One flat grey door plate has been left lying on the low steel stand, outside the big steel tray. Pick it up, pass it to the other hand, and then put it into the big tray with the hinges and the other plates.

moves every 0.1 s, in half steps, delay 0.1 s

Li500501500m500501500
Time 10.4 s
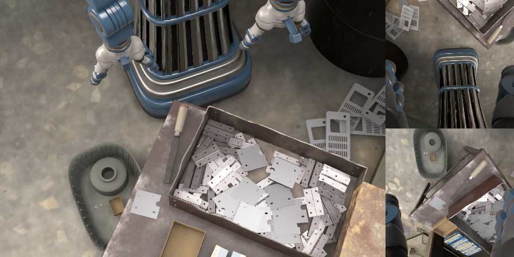C566 R457768411500600500593500537115t500428616i515570617m485570617e438646444 L545748424500600500407500463115t500572616i515429617m485429617e543639479

R501500494498506496500t500505500i500494500m500494500 L494498499497500508500t500495500i500506500m500506500
R502500484497514488500t500511500i500488500m500488500 L488496497494500518500t500488500i500512500m500512500
R501502472494526477500t500511500 L480492494489498531500t500488500i500512500m500512500
R500504460491534471500t500510499i500490499m500490499 L471490491486498543500t500489499i500511499m500511499
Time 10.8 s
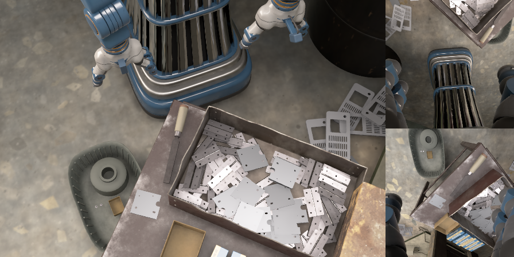C566 R457768409506600498595494530105t500435617i515563618m485563618e436647444 L543747423491600497407490463105t500565617i515437618m485437618e546639480

R500504456491538467500t500510499i500490499m500490499 L467488489483498549500t500490499i500511499m500511499
R502504454491540465500t500511500i500489500m500489500 L467488489483498551500t500489500i500511500m500511500
R502504454489540465500t500511500i500488500m500488500 L467488487481498550500t500488500i500512500m500512500
R500504454489540465500t500512500i500488500m500488500 L467488489481498550500t500488500i500512500m500512500
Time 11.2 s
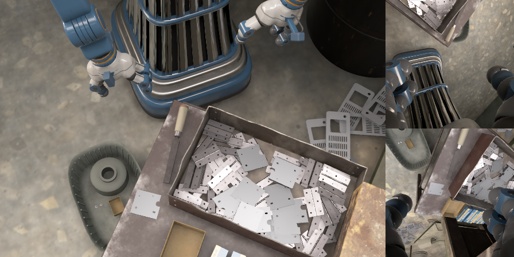C566 R458769399528595487596472502082t500446616i515551617m485551617e421654445 L536745420457589485418455465081t500553616i515450617m485450617e565643485

R500504454489540465500t500511500i500488500m500488500 L467488489483500551500t500488500i500512500m500512500
R500504456489542465500t500512500i500489500m500489500 L467488489483500551500t500488500i500512500m500512500
R502506456489542465500t500503500i500497500m500497500 L465490489483498553500t500488500i500512500m500512500
R502506454489540465500t500511497i500491498m500491498 L465490489481498552500t500488500i500512500m500512500
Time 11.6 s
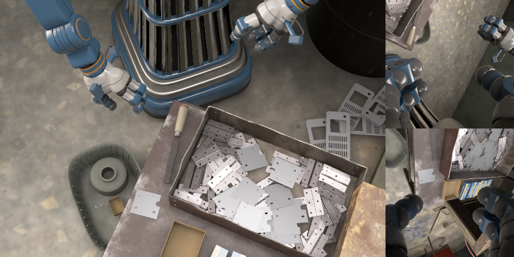C566 R458770389545584469582448477058t500459616i515539618m485539618e408665449 L529743418428565474441424473055t500540616i515462617m485462617e581658490

R502504454489540465500t500503500i500497500m500497500 L467488487481498550500t500494500i500504500m500504500
R502504454489540465500t500508498i500494499m500494499 L467488489483498551500t500493498i500506499m500506499
R502504460491536467500t500499501i500501501m500501501 L469490491483498547500t500497500i500503500m500503500e508608519
R501504466493532471500i500501500m500501500 L473492491486498541500t500497499i500503499m500503499
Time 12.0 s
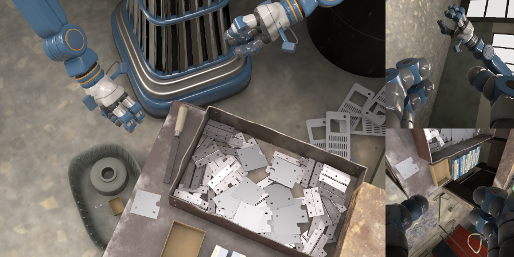C566 R458771379552568449556427461047t500465615i515535617m485535617e399681454 L522741415411531467473405484038t500531616i515470617m485470617e589679495

R501502472492526477500t500498501 L478494494489498533500t500490496i500508497m500508497
R502502480494520483500 L482496494492498525500t500498500i500502500m500502500
R501502488497512492500 L488498497495500514500t500497499i500503499m500503499
L496498500499500506500t500494497i500506498m500506498
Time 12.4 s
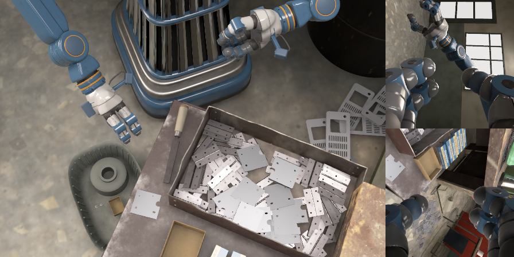C566 R459772373552558437537419455050t500463616i515536617m485536617e396694459 L517740413407507464495400492028t500525614i515475616m485475616e587696497

Lt500501501i500500501m500500501
L500500502500500500500t500496499i500503499m500503499
Lt500505503i500496502m500496502
Lt500500501i500501500m500501500
Lt500504502i500498501m500498501
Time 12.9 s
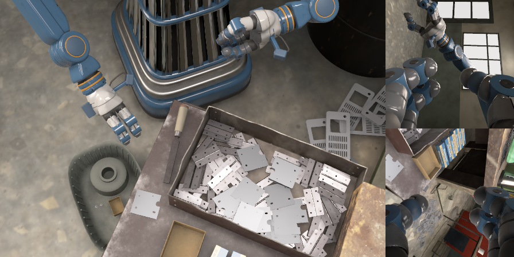C566 R459772373551558437537418455050t500463616i515536617m485536617e396695459 L517739413407506464496400492026t500524614i515476616m485476616e586697497

R500504500 L500504502i500499501m500499501
R500514500e500518502 L500514502e500516502
R500522502e498528502 L500524500e502528502
R500532502e498534502 L500532500e502536500
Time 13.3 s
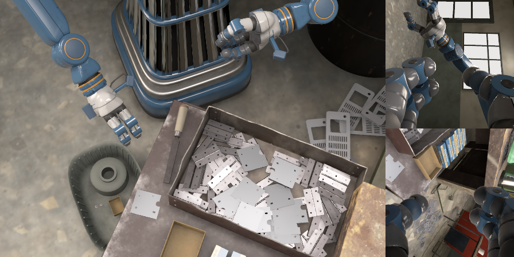C566 R459775373551558437537418455050t500463616i515536617m485536617e396696459 L517742413407507464496400492029t500527616i515475617m485475617e586699497

R500538500e500540500 L500538500e500538500
R500546500e502548500 L500546500e498544500
R500550500e502552502 L500552500e496550500
R500548500e502550502 L500548500e498546500
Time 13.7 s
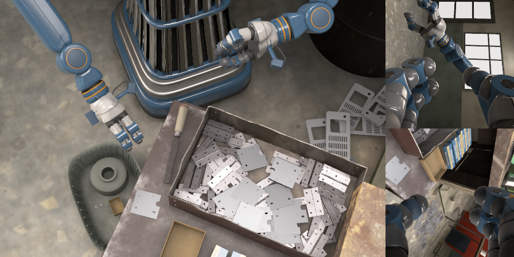C566 R459784373551558437537418455050t500463616i515536617m485536617e396706460 L517751413407507464496400492030t500527616i515475617m485475617e586707497

R500542500e500546502 L500542500e500542500
R500540502e498544502 L500540502e502540500
R500544502e500546502 L500542502e500544500
R498542500e500544502 L500540500e500542500
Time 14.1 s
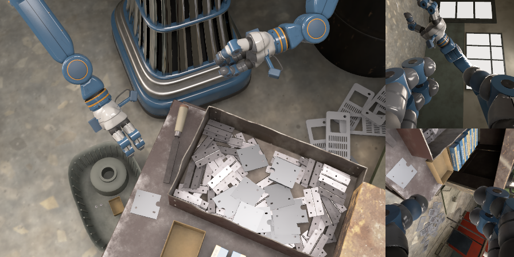C566 R459794373551558437537418455050t500463616i515536617m485536617e396716460 L517761413407507464496400492030t500527616i515475617m485475617e586717497

R498540500e500544502 L500540500e500542500
R500538500e498542502 L498540502e500540500
R500540500e500544502 L500540502e500540500
R500540500e500542502 L500538500e500540500
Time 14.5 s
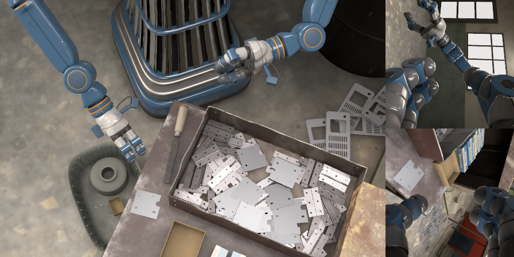C566 R459803373551558437537418455050t500463616i515536617m485536617e396726460 L517770413407506464496400492030t500527616i515475617m485475617e586727497

R500536500e498540502 L500538500e500538500
R500538502e498542502 L500540500e500540500
R500542502e500542502 L500540500e500542500
R500540500e500540500 L500538500e500540500
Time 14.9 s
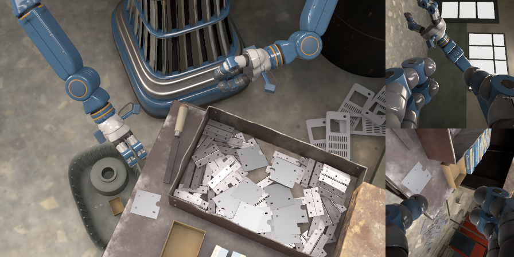C566 R459812373551558437537418455050t500463616i515536617m485536617e396735461 L517779413407507464496400492030t500527616i515475617m485475617e586735497

R500538500e500538500 L500538502e502538500
R500536500e498538500 L500538502e502540500
R500542502e500544500 L500542500e500544500
R500542500e500544500 L500542500e500544500
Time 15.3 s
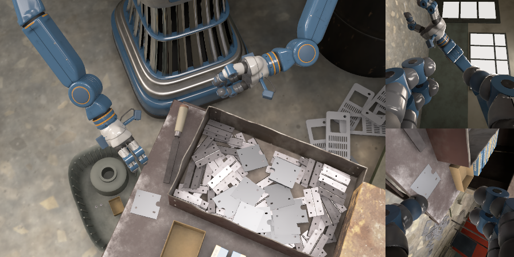C566 R459821373551558437537418455050t500463616i515536617m485536617e396744461 L517788413407506464496400492030t500527616i515475617m485475617e586744497

R500544500e500544500 L500542500e500542500
R500542500e500544500 L500544500e500544500
R500540502e498542500 L500540500e502542500
R498532500e496534500 L500532502e504536502
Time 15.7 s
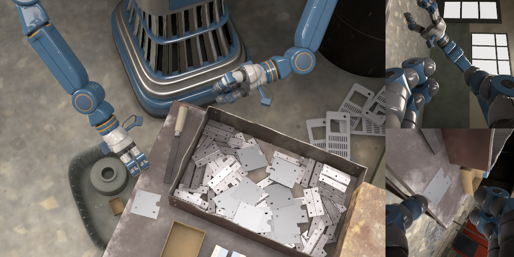C566 R459830373551558437537418455050t500463616i515536617m485536617e396754461 L517798413407507464496400492030t500527616i515475617m485475617e586754497

R498522500e498524500 L500522502e504526502
R500512500e498514500 L500512500e502516500
Re505492490 Le500506500
hold
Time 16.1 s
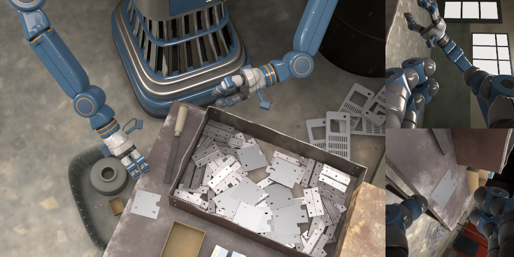C566 R459835373551558437537418455050t500463616i515536617m485536617e395759461 L517802413407507464496400492030t500527616i515475617m485475617e587760497

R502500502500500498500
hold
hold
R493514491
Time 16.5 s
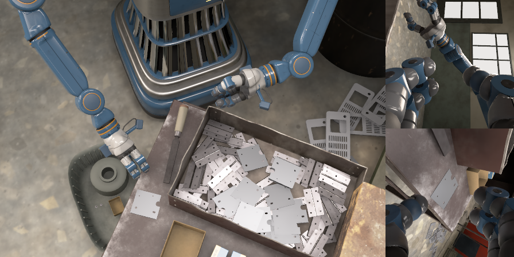C566 R459835373552557437536418455050t500463616i515536617m485536617e396758460 L517802413407507464496400492030t500527616i515475617m485475617e586760497

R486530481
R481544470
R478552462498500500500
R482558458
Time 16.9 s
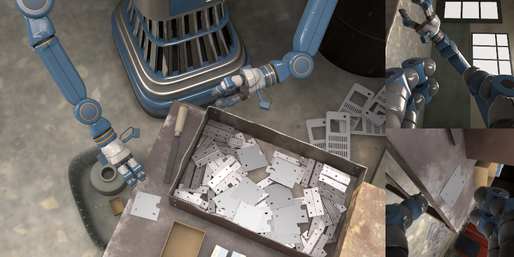C566 R456842368552557437536418455050t500463616i515536617m485536617e399764459 L517802413407507464496400492030t500527616i515475617m485475617e586760497

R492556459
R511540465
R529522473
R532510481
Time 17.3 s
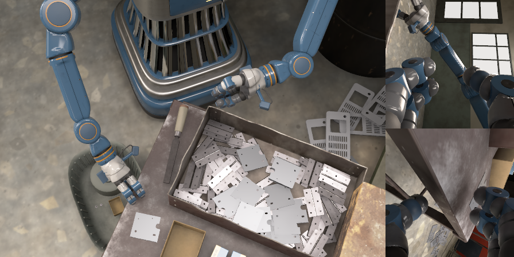C566 R456852360552557436536418456050t500463616i515536617m485536617e413776457 L517802413407507464496400492030t500527616i515475617m485475617e586760497

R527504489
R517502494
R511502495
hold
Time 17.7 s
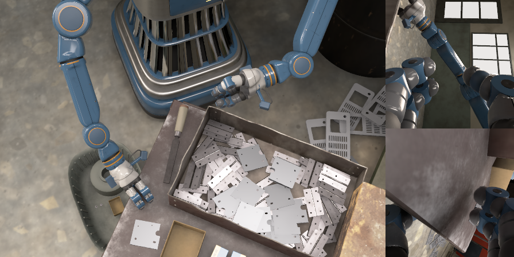C566 R461854357552557436536418456050t500463616i515536617m485536617e421778454 L517802413407507464496400492030t500527616i515475617m485475617e586760497

hold
hold
R490494497501504506500t500494500i500506500m500506500
R482492494503510512500t500488500i500511500m500511500
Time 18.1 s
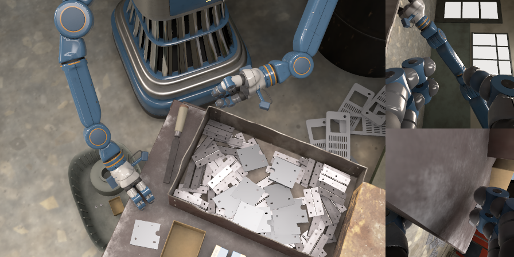C566 R461854357551557436536418455050t500463616i515536617m485536617e422778454 L517802413407507464496400492030t500527616i515475617m485475617e586760497

R477492492504516517500t500485500i500514500m500514500
R477494490504522520500
R479496484506524523500i500507500m500507500
R486500481506522523500
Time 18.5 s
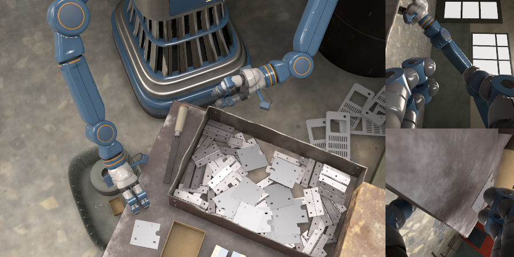C566 R457852355534565432540425448076t500450616i515548617m485548617e420770450 L517802413407507464496400492030t500527616i515475617m485475617e586760497

R488502477506522525500
R490502479506524525500
R490496479504522520500
R492496481502516518500
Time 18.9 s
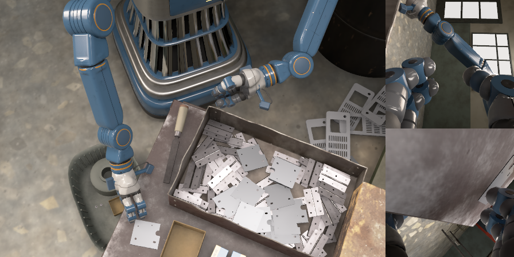C566 R454853350511572431543434438080t500448616i515550617m485550617e435760442 L517802413407506464496400492030t500527616i515475617m485475617e586760497

R495500487503512514500
R501496490503510510500
R501494494501506506500
R502496498500504504500
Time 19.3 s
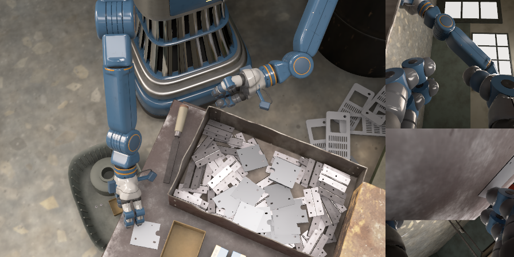C566 R453852347499573432543439434080t500448616i515550617m485550617e452761442 L517802413407507464496400492030t500527616i515475617m485475617e586760497

R500502502
hold
R500500500
hold
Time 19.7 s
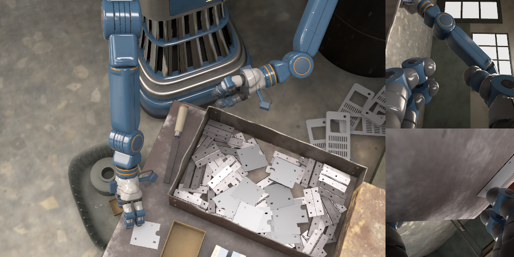C566 R453852347497573432543439433080t500448616i515550617m485550617e455761442 L517802413407507464496400492030t500527616i515475617m485475617e586760497

hold
R500500500
R500508500
R500514502
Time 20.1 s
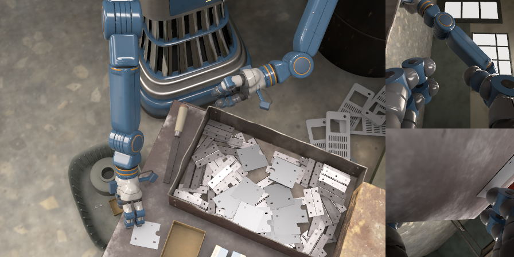C566 R453853347497573432543439433080t500448616i515550617m485550617e455762442 L517802413407507464496400492030t500527616i515475617m485475617e586760497

R502514502
R500508504
R497506514
R492504523i502496501
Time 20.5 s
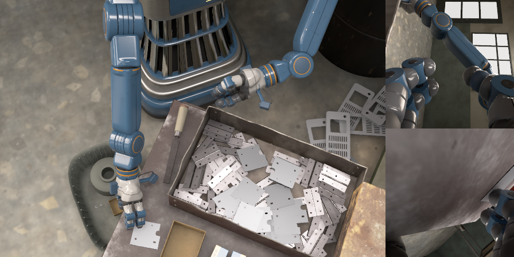C566 R453854347497573431543439433081t500448616i514554617m485550617e455765443 L517802413407506464496400492030t500527616i515475617m485475617e586760497

R489502535
R490502545i502494501
R491504549i502493501
R491502549i502493500
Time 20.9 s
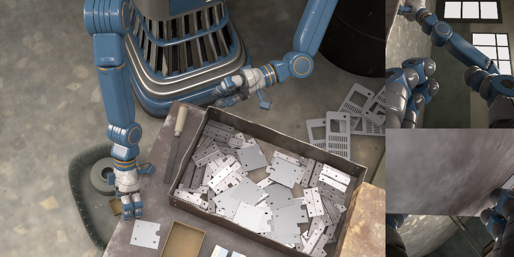C566 R451855354497573431542439433082t500448616i515554617m485550617e447756440 L517802413407506464496400492030t500527616i515475617m485475617e586760497

R491504549i502492500
R491506547
R492506541i502491500
R493506531
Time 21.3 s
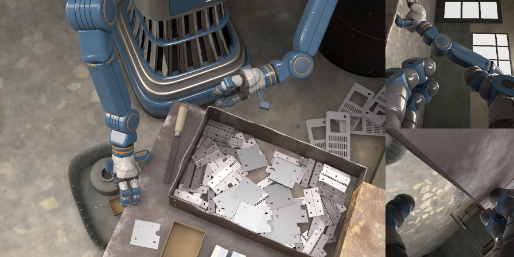C566 R449855364497572431542439433082t500448616i515554617m485550617e439750439 L517802413407506464496400492030t500527616i515475617m485475617e586760497

R496506520i502490500
Ri502490500
Ri502489500
Ri502488500
R500500500500500500500
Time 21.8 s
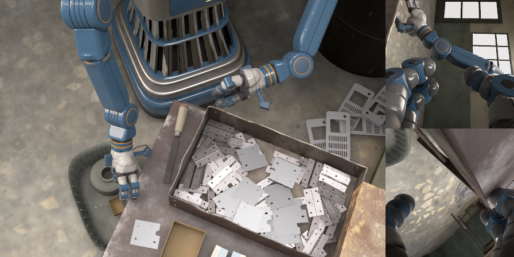C566 R448855367497572431542438434081t500448616i515554617m485550617e437748440 L517802413407506464496400492030t500527616i515475617m485475617e586760497

R500496502502500500500i502487500
R500494502504498502500i502488500
R506494482504498502500
R510496459
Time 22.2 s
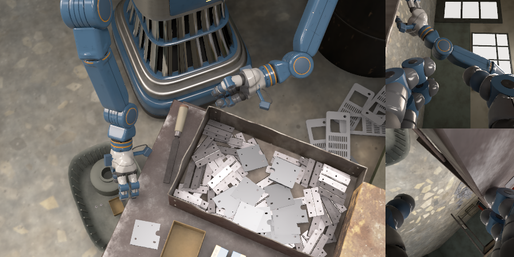C566 R448853366497573431543439433079t500448616i516548617m485550617e437747439 L517802413407506464496400492030t500527616i515475617m485475617e586760497

R514500441i501495500
R516504435i501497500
R516504441i501499500
R513506453i501500500
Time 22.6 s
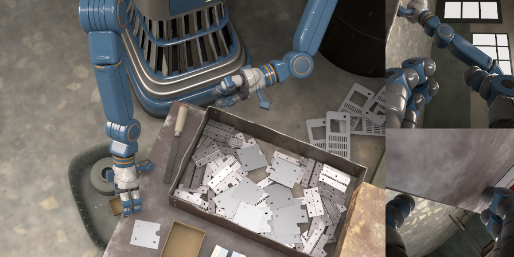C566 R451853353497573432543439433077t500448616i516545617m485550617e445753440 L517802413407507464496400492030t500527616i515475617m485475617e586760497

R509506469i501500501
R512508481i501500501
R507508493i501500501
R506510501i501500500
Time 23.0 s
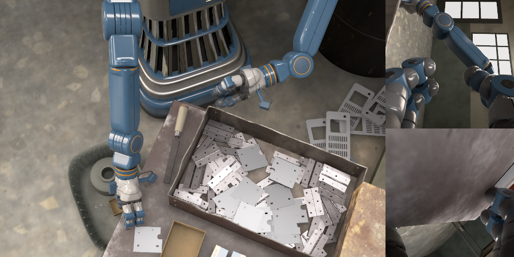C566 R453854346497573432543439433079t500448616i515549618m485550617e454764443 L517802413407507464496400492030t500527616i515475617m485475617e586760497

R500510504
R499510506i502499500
hold
Ri503497501
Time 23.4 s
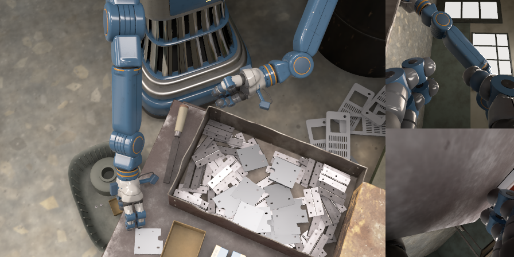C566 R454854346497572431543438434081t500448616i514552617m485550617e456767444 L517802413407506464496400492030t500527616i515475617m485475617e586760497

hold
Ri504496501
R497504506
R493494507i504495500
R497482510
R501476510i502495500
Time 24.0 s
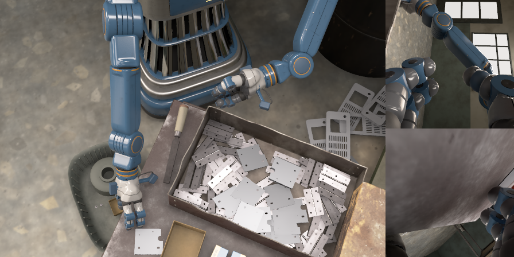C566 R453854347497573432543439433080t500448616i517551618m485550617e455765443 L517802413407507464496400492030t500527616i515475617m485475617e586760497

R501478508t500497500i499503500m500503500
R498488504502502500500t500492500i498510500m500509500
R496496502504504500500t500487500i498515500m500514500
R494500501506506503500t500484500i498519500m500518500
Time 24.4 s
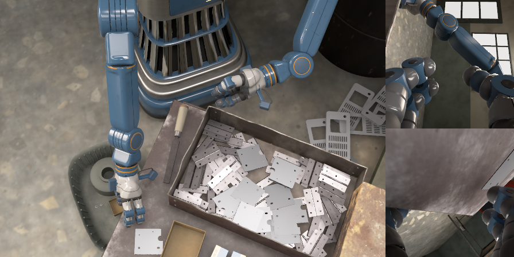C566 R453850348496574433542440432087t500444616i517553618m485554618e454757441 L517802413407507464496400492030t500527616i515475617m485475617e586760497

R492500497506506503500t500486500
R494502497506506503500
R496502498506506503500i500503499e533536515
R496502496504506502500
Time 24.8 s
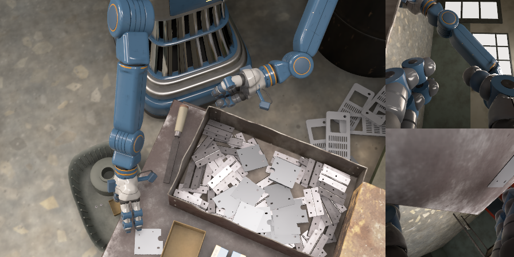C566 R451851347492577436540444427115t500429616i515570618m485570617e460760442 L517802413407507464496400492030t500527616i515475617m485475617e586760497

R500504496502504500500
R496508496502504500500
R498510496
R500512500
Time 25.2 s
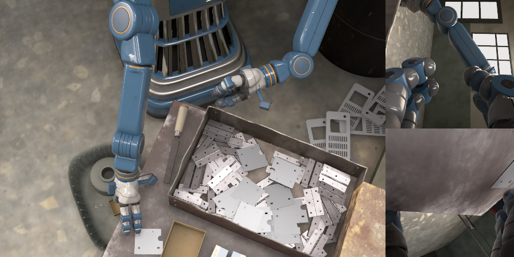C566 R451852346489578438538446425115t500428616i515570617m485571617e462768445 L517802413407507464496400492030t500527616i515475617m485475617e586760497

R500508500
hold
hold
R500500500
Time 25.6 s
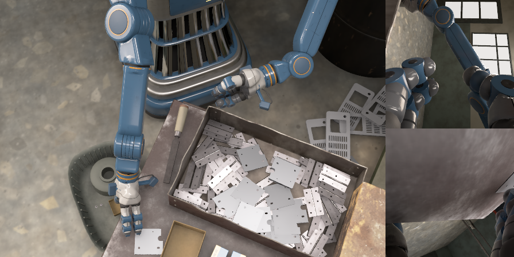C566 R451854346489578438538446425115t500428616i515570617m485571617e458772447 L517802413407507464496400492030t500527616i515475617m485475617e586760497

hold
hold
hold
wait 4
R500502504
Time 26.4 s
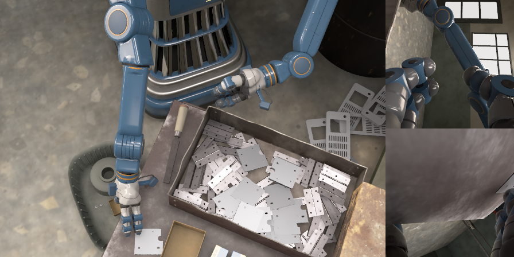C566 R451854346489578438538446425115t500428616i515570617m485571617e458772447 L517802413407507464496400492030t500527616i515475617m485475617e586760497

R499506506
R500508504
R500508504
R500506504
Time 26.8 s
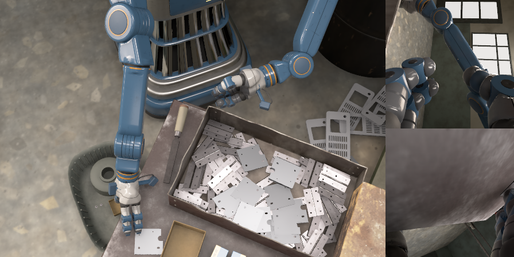C566 R451855347489578438538446425115t500428616i515570617m485571617e458773447 L517802413407507464496400492030t500527616i515475617m485475617e586760497

R500504504
R497502506
R497500506i501498501
R497500508
